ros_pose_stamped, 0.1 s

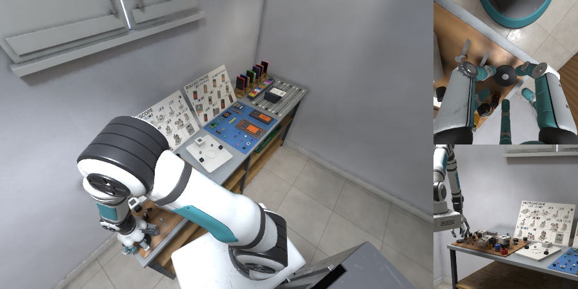R 341 331 72, -1 0 -100, 0 100 0, 67, tips 0 -42 147, 39 -13 147, 24 33 147, -24 33 147, -39 -13 147. Base. Camera 10 152 904, 58 -32 -75, -48 -88 0
pose: {position: {x: 0.3411, y: 0.3315, z: 0.0716}, orientation: {x: 0.001, y: -1.000, z: 0.001, w: 0.003}}
gripper: {position: 0.0665}
thumb: {thumb_x: 0.0000, thumb_y: -0.0418, thumb_z: 0.1470}
index: {index_x: 0.0391, index_y: -0.0127, index_z: 0.1466}
middle: {middle_x: 0.0244, middle_y: 0.0329, middle_z: 0.1469}
ring: {ring_x: -0.0244, ring_y: 0.0330, ring_z: 0.1469}
little: {little_x: -0.0391, little_y: -0.0127, little_z: 0.1466}
base: {forward: 0.0000, left: 0.0000, turn_left: 0.000}

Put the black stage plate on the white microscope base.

pose: {position: {x: 0.3411, y: 0.3309, z: 0.0674}, orientation: {x: 0.002, y: -1.000, z: 0.000, w: 0.002}}
gripper: {position: 0.0670}
thumb: {thumb_x: 0.0000, thumb_y: -0.0418, thumb_z: 0.1471}
index: {index_x: 0.0396, index_y: -0.0130, index_z: 0.1464}
middle: {middle_x: 0.0247, middle_y: 0.0332, middle_z: 0.1470}
ring: {ring_x: -0.0247, ring_y: 0.0332, ring_z: 0.1470}
little: {little_x: -0.0396, little_y: -0.0130, little_z: 0.1464}
base: {forward: -0.0002, left: 0.0002, turn_left: 0.000}
